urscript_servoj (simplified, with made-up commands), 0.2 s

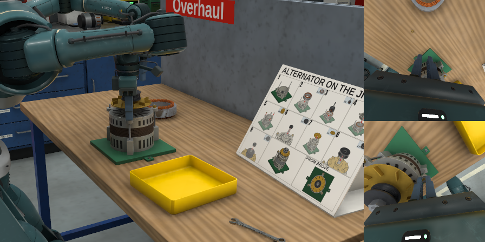R joints 99 25 -103 116 -87 78 -67, 357 -49 133, 0 0 -100, -39 -92 0, 9. L joints 107 38 -106 97 -78 83 -89, 480 173 187, 0 0 -100, 58 -81 -1, 14. Torso joints 406. Base. Camera -105 -1289 547, 43 85 -31, 89 -45 1
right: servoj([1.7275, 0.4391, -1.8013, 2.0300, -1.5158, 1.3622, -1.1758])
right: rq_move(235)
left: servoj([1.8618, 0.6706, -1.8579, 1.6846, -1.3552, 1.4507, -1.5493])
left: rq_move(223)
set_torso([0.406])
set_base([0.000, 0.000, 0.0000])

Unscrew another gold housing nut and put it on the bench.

right: servoj([1.7119, 0.4423, -1.7880, 2.0302, -1.5258, 1.3738, -1.6537])
right: rq_move(255)
